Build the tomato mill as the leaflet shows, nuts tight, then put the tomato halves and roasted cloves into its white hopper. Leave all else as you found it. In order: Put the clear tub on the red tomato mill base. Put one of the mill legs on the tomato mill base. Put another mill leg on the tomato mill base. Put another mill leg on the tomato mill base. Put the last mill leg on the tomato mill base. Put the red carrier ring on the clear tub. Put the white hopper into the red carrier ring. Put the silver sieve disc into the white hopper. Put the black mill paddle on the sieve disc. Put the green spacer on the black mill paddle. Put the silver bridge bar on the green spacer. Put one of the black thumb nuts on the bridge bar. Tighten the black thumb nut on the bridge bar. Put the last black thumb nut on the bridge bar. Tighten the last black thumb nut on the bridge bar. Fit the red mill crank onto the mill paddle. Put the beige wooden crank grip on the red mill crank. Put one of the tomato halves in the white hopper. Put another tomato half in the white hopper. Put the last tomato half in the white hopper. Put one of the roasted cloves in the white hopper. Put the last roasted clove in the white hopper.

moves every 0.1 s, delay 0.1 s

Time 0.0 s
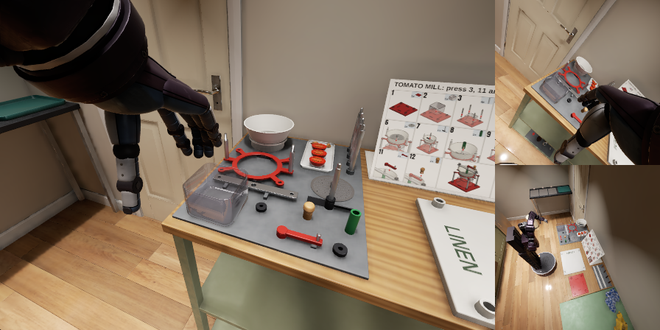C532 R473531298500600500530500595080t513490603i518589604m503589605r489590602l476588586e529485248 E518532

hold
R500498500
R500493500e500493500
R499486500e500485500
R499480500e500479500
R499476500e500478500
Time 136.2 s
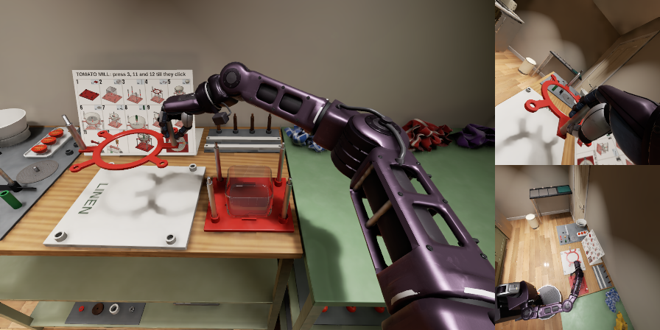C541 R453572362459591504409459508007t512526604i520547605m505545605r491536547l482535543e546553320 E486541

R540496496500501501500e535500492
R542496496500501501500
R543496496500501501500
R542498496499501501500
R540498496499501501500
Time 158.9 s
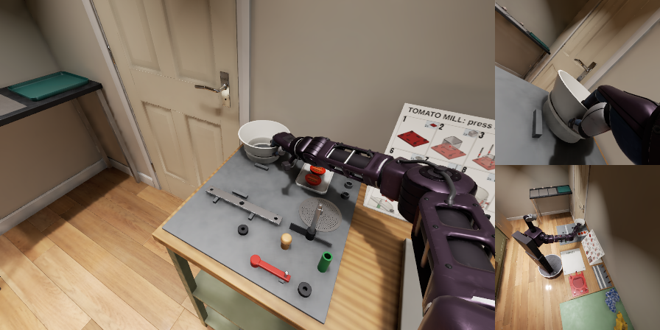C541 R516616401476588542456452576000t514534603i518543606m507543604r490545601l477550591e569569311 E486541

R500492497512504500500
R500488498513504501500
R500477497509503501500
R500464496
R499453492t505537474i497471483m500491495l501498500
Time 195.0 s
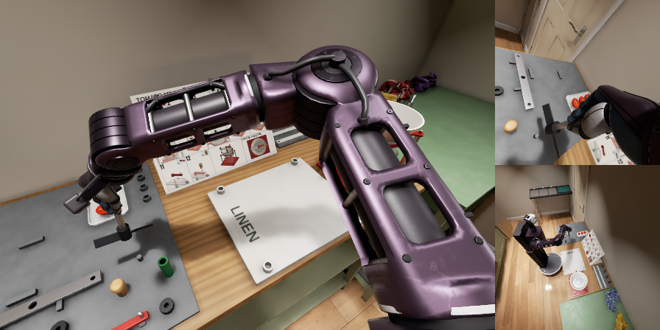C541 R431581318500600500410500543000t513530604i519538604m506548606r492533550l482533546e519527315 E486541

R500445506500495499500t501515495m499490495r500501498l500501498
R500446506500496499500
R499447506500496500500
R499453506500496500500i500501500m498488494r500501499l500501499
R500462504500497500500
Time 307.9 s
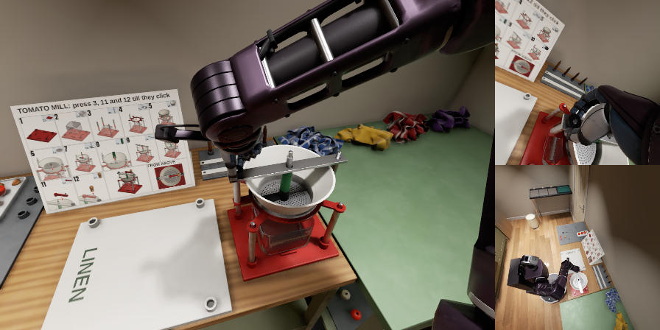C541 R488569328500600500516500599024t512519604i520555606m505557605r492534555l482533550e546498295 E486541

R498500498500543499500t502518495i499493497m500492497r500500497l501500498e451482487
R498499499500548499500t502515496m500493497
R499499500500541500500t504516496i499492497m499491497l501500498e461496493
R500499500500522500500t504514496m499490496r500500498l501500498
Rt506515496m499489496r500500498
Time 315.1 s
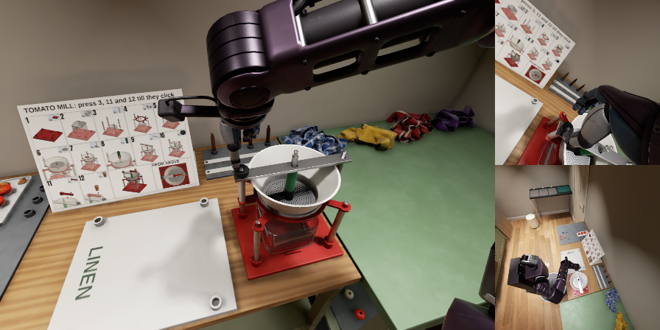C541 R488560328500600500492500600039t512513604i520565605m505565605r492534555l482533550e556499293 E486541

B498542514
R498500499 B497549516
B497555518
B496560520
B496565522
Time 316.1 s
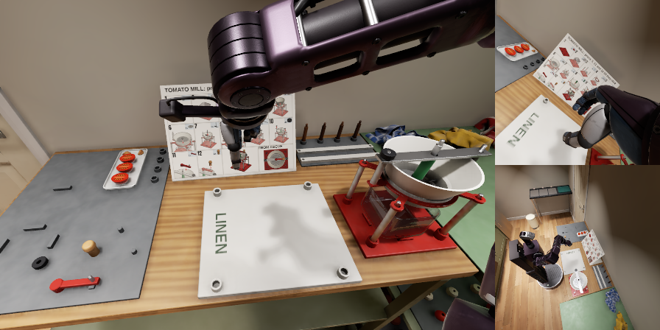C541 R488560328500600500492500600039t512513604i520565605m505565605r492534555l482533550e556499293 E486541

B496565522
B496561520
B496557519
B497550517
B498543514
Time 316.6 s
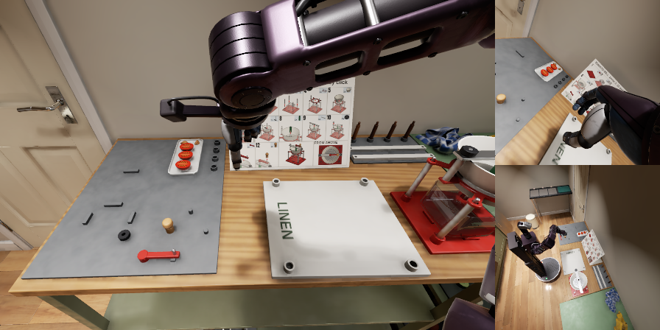C541 R489560328500600500492500600039t512513604i520565605m505565605r492534555l482533550e560499293 E486541

B498535511
B498527509
B499518506
B500509503
hold
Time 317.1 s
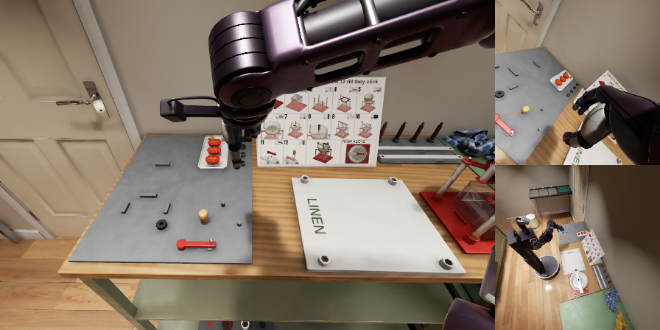C541 R489560328500600500492500600039t512513604i520565605m505565605r492534555l482533550e557499293 E486541

hold
hold
hold
hold
R489510501500495500500
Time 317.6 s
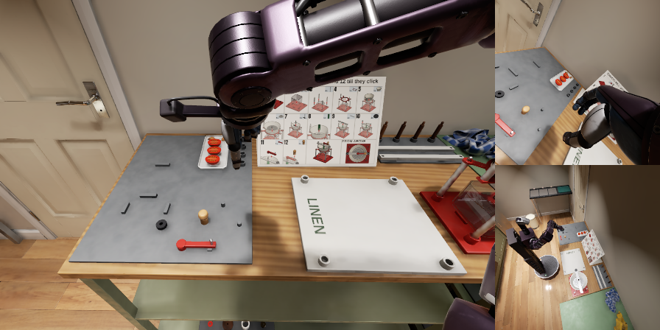C541 R489560328500600500492500600039t512513604i520565605m505565605r492534555l482533550e556499293 E486541

R479522503500490500500
R470532505500485500500
R465536506500483500500
R464538506500482500500e474519524
R464539506500481500500e473521523
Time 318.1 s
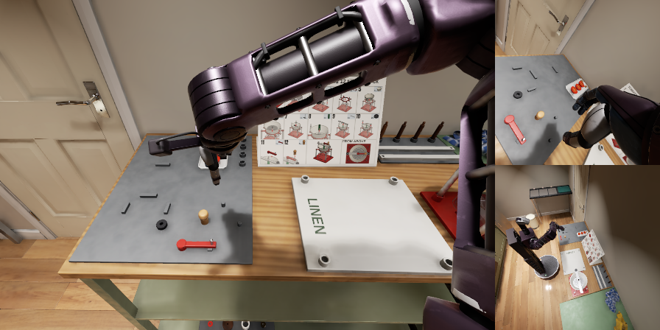C541 R474576331500600500466500594039t512513604i520565605m505565605r492534555l482533550e545507304 E486541

R464539505500481500500e473525522
R464539505501481501500e473528521
R464540506501481501500e473530519
R464539506500482501500e472531517
R463539506500482500500e472534515
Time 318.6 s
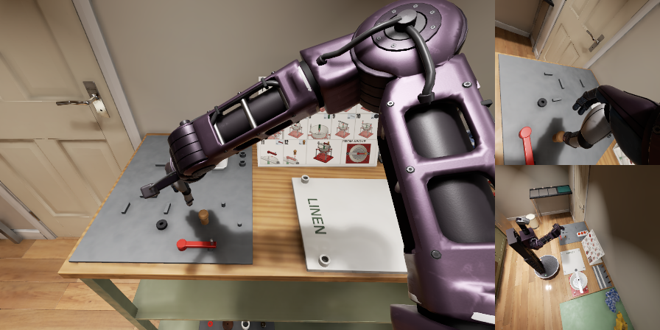C541 R455597334501600500436501577039t512513604i520565605m505565605r492534555l482533550e530521314 E486541

R464538506501481500500e477544516
R465538505501481501500e482552515
R467536505500483501500e485553511
R476531504500488501500e486542506
R486523502501493501500e490525502
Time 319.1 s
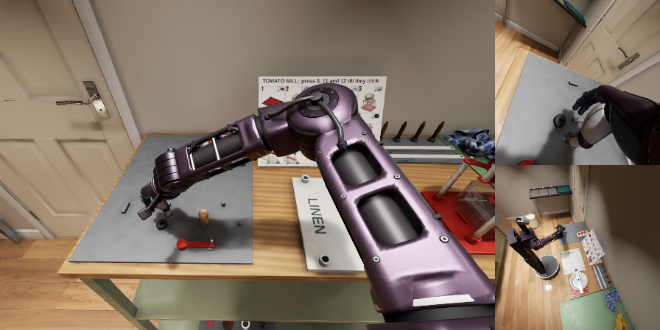C541 R438616337501600499416501554039t512513604i520565605m505565605r492534555l482533550e519544320 E486541

R493513500e495514501
R497505500e498505500
R499501500500500500500e500501500
hold
hold
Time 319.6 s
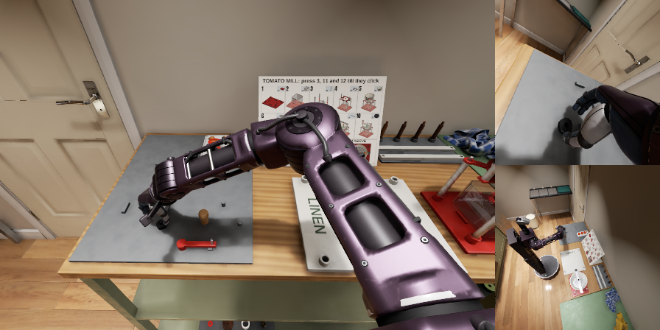C541 R436620338500600500415500552039t512513604i520565605m505565605r492534555l482533550e517548320 E486541

hold
hold
hold
R500499499
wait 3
R501506499
R502513499
R501515499
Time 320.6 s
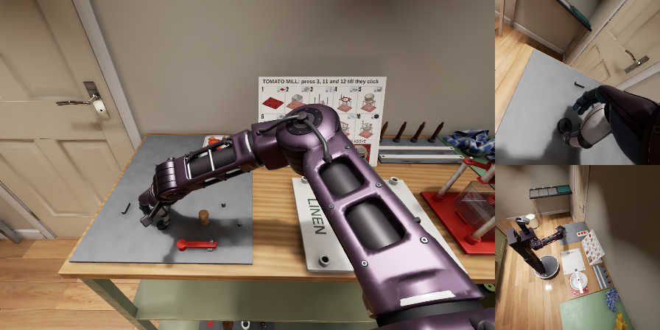C541 R437622338501600500415500552039t512513604i520565605m505565605r492534555l482533550e518550320 E486541

R500513499
R499508498
R499503499
Re503505502
hold
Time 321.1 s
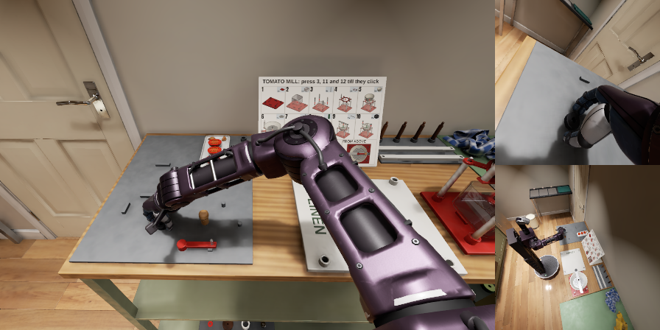C541 R437626338500600500415500552039t512513604i520565605m505565605r492534555l482533550e518554320 E486541

hold
Rt501505500i500496500m500495500
hold
Ri500496500m500495500
Rt500504500i500496500m500495500
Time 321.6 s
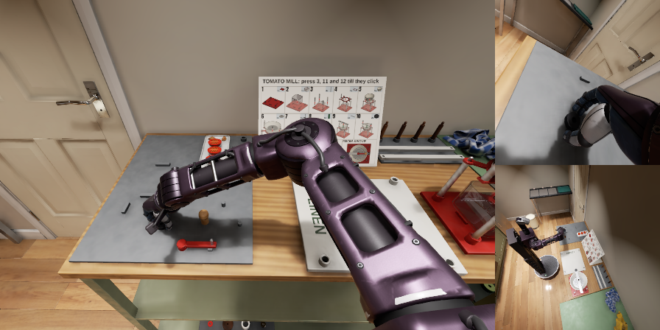C541 R437626338500600500415500552033t512516604i520562605m505562605r492534555l482533550e518554321 E486541

Rt500504500i500496500m500495500
Ri500496500m500495500
Rt500504500i500496500m500495500
Rt500499500i500496500m501500500
Ri500498500m500501500
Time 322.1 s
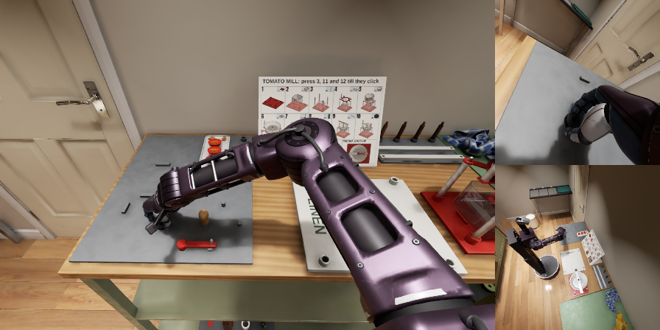C541 R437626338500600500415500552023t513520605i520557605m505555606r492534555l482533550e518554320 E486541

Rt501509498i500497499m500496498l500500499
R500498499t502519495i499494498m499491497r500500498l501500498
R500490499t501515497i499496499m500493498
R501480499500499500500t501515496i499494498m500492497r500500497l501500498
R508471499500496500500t501515496i499493498l500500498
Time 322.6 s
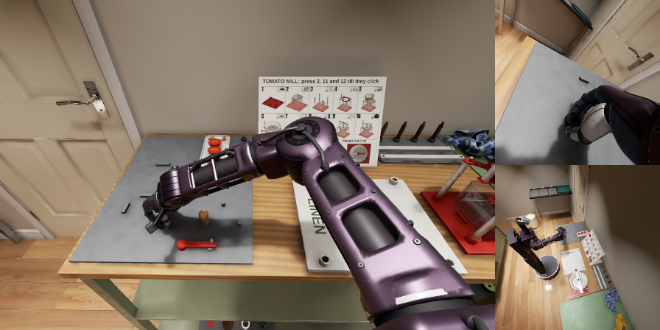C541 R437625338500600500415500552020t513522604i520556605m505555605r492534554l482533548e518553320 E486541

R516464501500492500500r499500498l500500498
R523460502500490500500t501516495m499491496r499500498l500500498e528470499
R526458503500489500500t501519494i499492498m499490496r500500498
R527456503500488500500t501521493i499491497m500489496r500500498l500501498
R527457502500487500500t501522492i499490497m500488495r500501498
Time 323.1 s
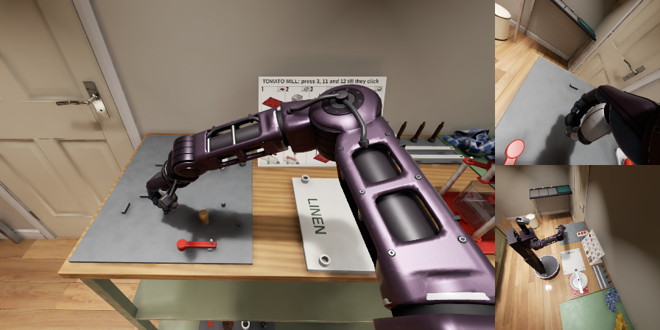C541 R447604339500600500408500538020t513523604i520555605m505555605r492534550l482533546e534538320 E486541

R526458502500488499500l500501498
R525461502499489499500r500501498
R519468502499491500500
R514476501500493500500
R507487500500496499500
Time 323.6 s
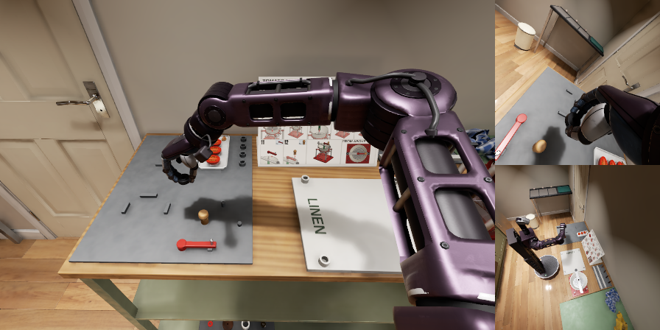C541 R460584341499600500402499520019t513523604i520555605m505555605r492535548l482534543e546535318 E486541

Rt501514496i498494499m500491497r500501499l500501499
hold
Ri499493498
R499499499r499501500
R499495499e500492499
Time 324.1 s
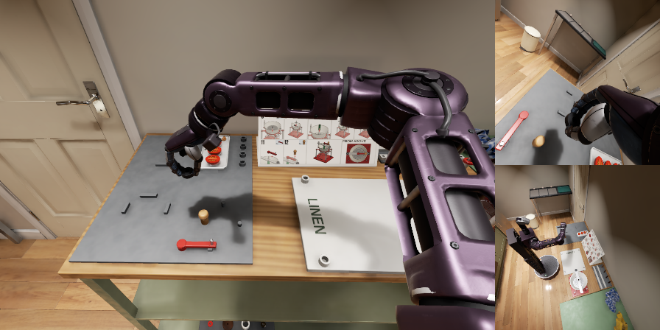C541 R461582341500600500402500517020t513522604i520555605m505555605r492535547l482535542e547535318 E486541

R499487499e500484499
R499479498e501480499
R500474498e501479499
R500477499e501480500
R499479499e501480500
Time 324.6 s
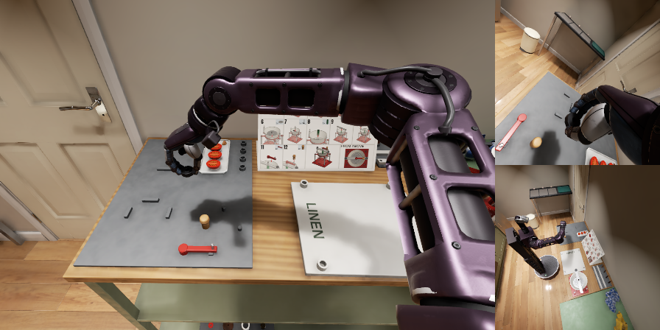C541 R461580341500600500402500517020t513522604i520555605m505555605r491536547l482535542e547532317 E486541

R499482499e500480500
R499487499e500483501
hold
hold
hold
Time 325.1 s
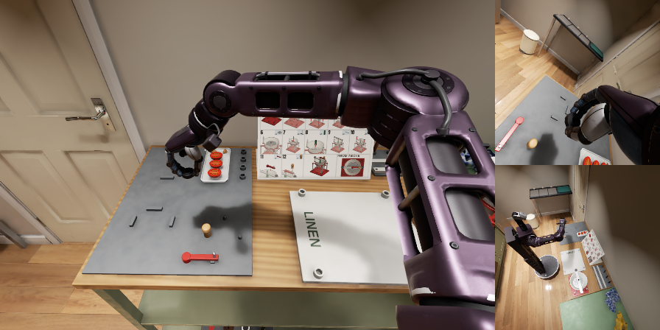C541 R461583341501600500402500517020t513522604i520555605m505555605r491536547l482535542e547535318 E486541

hold
hold
B500499499
B501494496
B502486491
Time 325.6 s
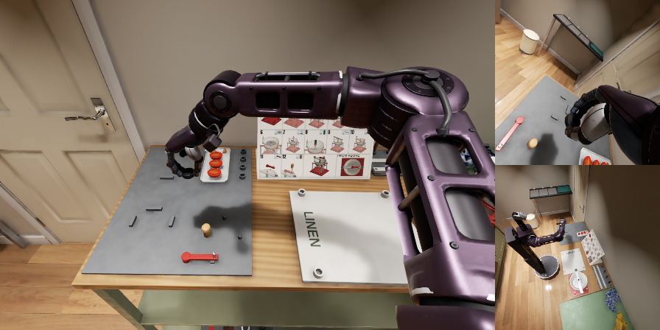C541 R461583341501600500402501517020t513522604i520555605m505555605r491536547l482535542e547534318 E486541

B504478486
B505471481
B506464476
B506458472
B507452469
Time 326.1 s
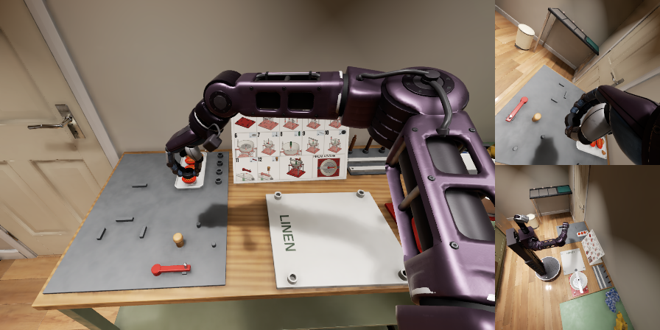C541 R462583341501600500402501517020t513522604i520555605m505555605r491536547l482535542e544534317 E486541

B507447465
B508443462
B508440460
B509437459
B509436458
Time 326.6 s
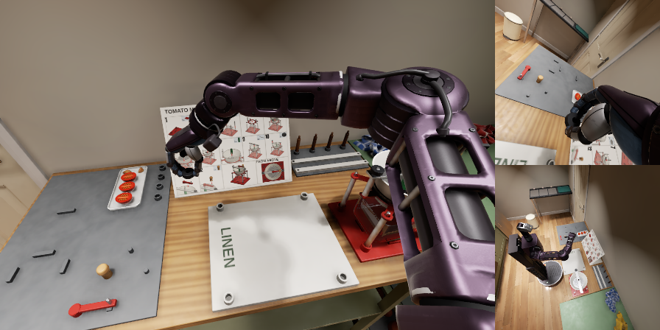C541 R461583341501600500402500517020t513522604i520555605m505555605r491536547l482535542e547534317 E486541

B509435457
B508436457
B508437459
B508439460
B508441462
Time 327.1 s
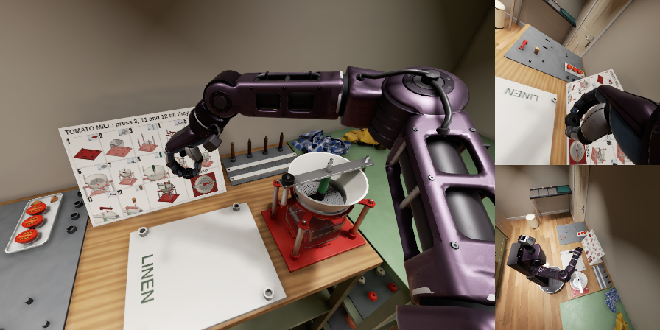C541 R461583341500600500402500517020t513522604i520555605m505555605r491536547l482535542e546534317 E486541

B508445464
B507451467
B507457471
B506463476
B505469480
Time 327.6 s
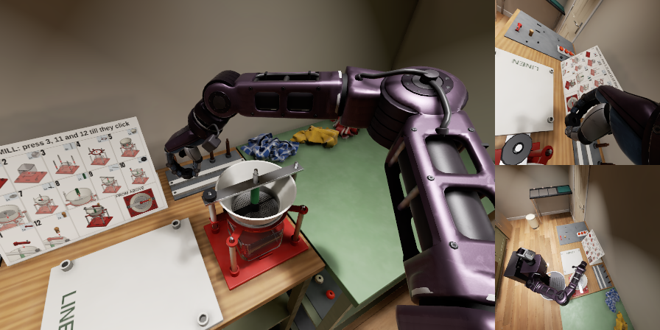C541 R461583341500600500402500517020t513522604i520555605m505555605r491536547l482535542e546534317 E486541

B503477484
B502485489
B501492495
hold
hold
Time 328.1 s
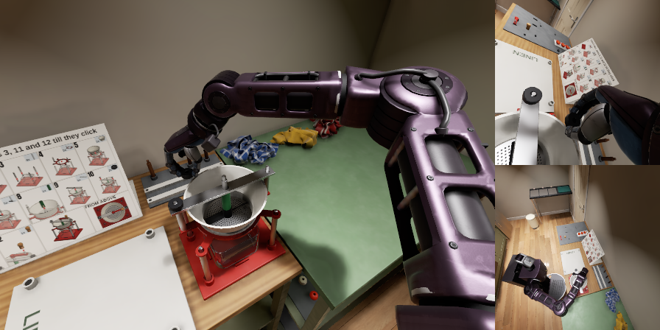C541 R461583341500600500402500517020t513522604i520555605m505555605r491536547l482535542e546534317 E486541

hold
hold
R503498499500499500500
R511492500500495500500
R522485502500490500500
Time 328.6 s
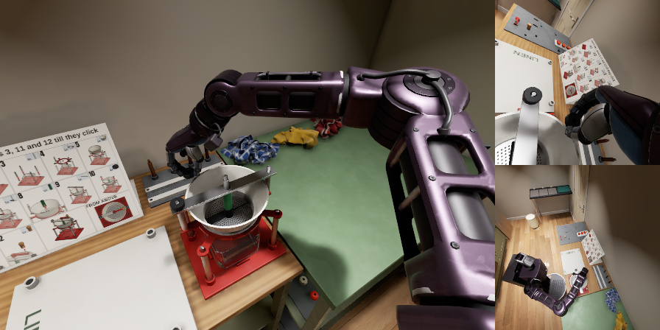C541 R462582341501600500401501516020t513522604i520555605m505555605r491536547l482535542e547534317 E486541

R533479504500485500500
R539477505500482500500t501516495m499490495
R541482505500481500500t501519494i498493498m499489495
R542490505500481500500t501521493i498491497m499488494e520507494
R541499506500481499500t501522492e516503494
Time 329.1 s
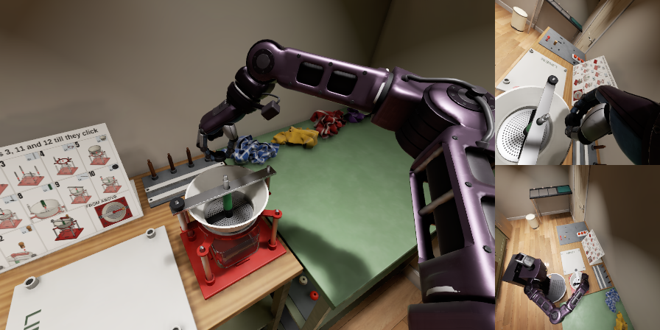C541 R484572345499600501401499483019t513522604i520555605m505554605r491536547l482535542e560539314 E486541

R541504505500481499500e513501495
R541507505500481499500e512498494
R538509505500482499500e508492494
R527511503500487499500e504491496
R516511502500492499500e502494497
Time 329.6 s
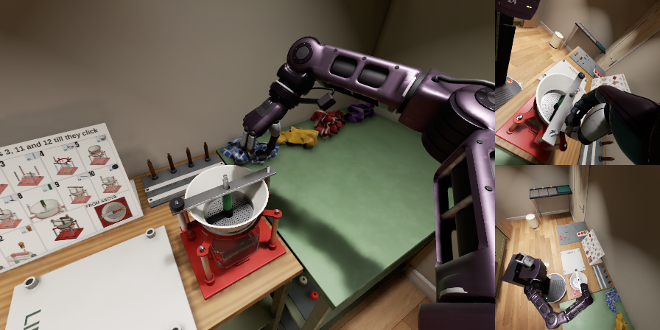C541 R502576348500600501411500455019t513523604i519555605m504554605r491536547l482535542e565538312 E486541

R507507500t500518495i499493498m501489496e501498499
R502503499t500514496i499494499m501491497e500499500
hold
R499499499500500500500
R499499499i499494498
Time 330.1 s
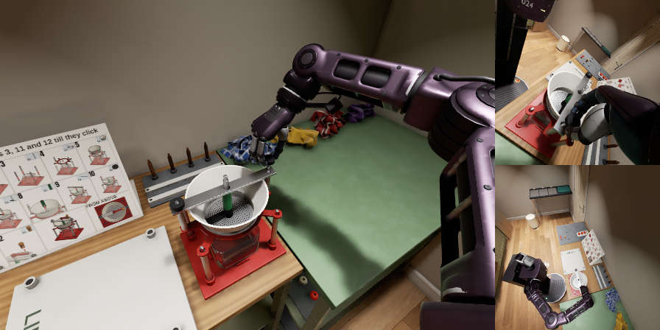C541 R506579348500600500413500451020t513522604i520555605m506555605r491536547l482535542e566536311 E486541

hold
hold
hold
R499500498
hold
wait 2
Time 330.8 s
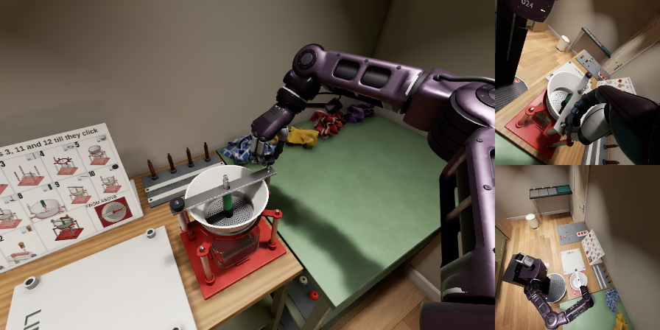C541 R506579348500600500413500451020t513522604i520555605m506555605r491536547l482535542e566536311 E486541

R499504498
R498508497499499500500
R498510497
R499509498
R499507499t500517495m499491496
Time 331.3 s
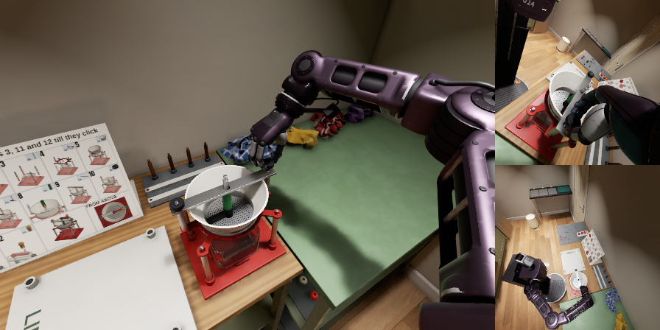C541 R505582348500600499413500450020t513522604i519554605m506554605r491536547l482535542e566538312 E486541

Rt500516496i499495499
hold
R499499498
R499499498501504500500t501520494i499494498m500490496
R499499499501523500500t503530488i499488496m500485493l500500501e518495489
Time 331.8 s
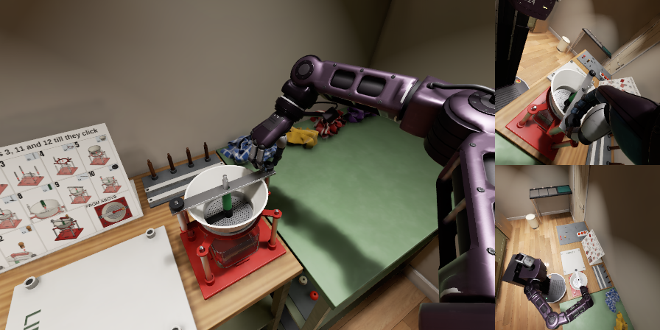C541 R505583348500600500412500452020t512522604i519554605m505554605r491536547l482535542e567539311 E486541

R499499499501544499500t504532486i499487495m500484492
R499499498501555500500t504533485i498486495m499482492e532485474
R499499498500556501500t505537482i497484494m498480490
R499499498500550501500t506540479i497482493m497478489l501500500
R499499498501544501500t507543475i497480492m498476487e503471484
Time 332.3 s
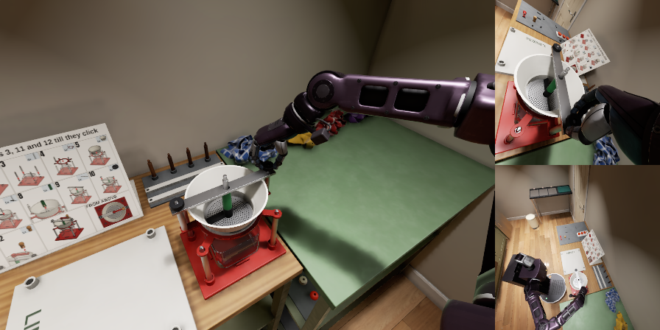C541 R505584348500600500407501538018t512523604i519553605m502554605r491536547l481535543e579530301 E486541

R499499499500541500500i498479491e497474489
R499499498500541500500e496488497
R499500499500542500500e496502505
R500500499500546500500e489506512
R500500499500552499500
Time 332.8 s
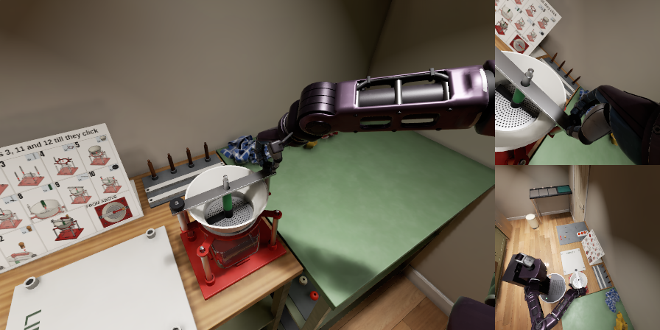C541 R505584348499600500460500592017t511524604i519553605m506555605r491536547l482535543e576525300 E486541

R499500499500556499500e461482516
R499500498500557499500e448469512
R499500498500557499500e435459505
R499500497500558499500t509542475i497480491m498475486e426458498
R500500497500558499500e427469495
